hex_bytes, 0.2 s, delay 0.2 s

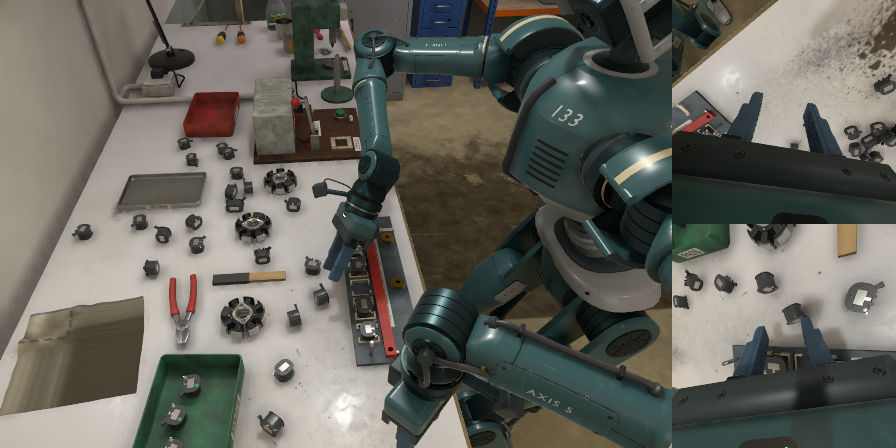R -10 689 637, -41 81 -43, -22 37 90, 39. L 101 605 288, 0 100 0, -65 0 -76, 49. Base. Camera 1568, 0 67 74, 100 1 0

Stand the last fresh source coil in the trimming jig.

7C07F682074A89A657A4E8008008008008008008D8800800800
